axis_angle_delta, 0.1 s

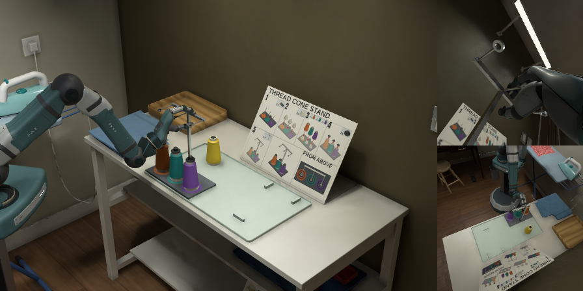R 566 456 255, 75 65 -10, 7 7 99, 31, tips 12 20 125, 22 66 126, 2 66 126. Base. Camera 1111 -1413 1274, -20 84 -50, 97 22 -1

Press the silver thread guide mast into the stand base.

position: 0.1 0.1 -1.7; rotation: -0.59 0.81 -0.07 1.2; gripper: 1.7; thumb: 0.1 0.0 0.0; index: -0.1 -1.5 -0.3; middle: 0.2 -2.0 -0.8
base: 0.0 0.0 0.0
